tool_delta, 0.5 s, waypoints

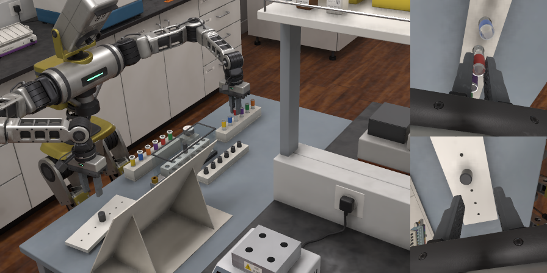R -403 945 1320, 0 100 0, -88 0 48, 40. L 51 986 1849, 0 100 0, -80 0 61, 15. Base. Camera 1071, -3 51 86, 100 7 0

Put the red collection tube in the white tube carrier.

R500500500 L540500410500500500495 B500500500
